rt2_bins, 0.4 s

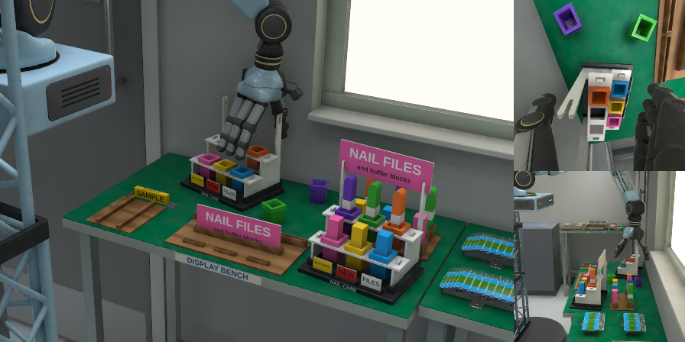R 719 -58 919, -4 8 -100, -99 16 5, 152, tips 0 -90 177, 30 91 178, 0 90 178, -30 89 181. Camera -756 -957 1605, 78 48 -41, 53 -85 2

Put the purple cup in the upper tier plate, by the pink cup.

0 128 128 140 128 128 127 17 128 137 128 128 119 128 128 120 128 128 116 129
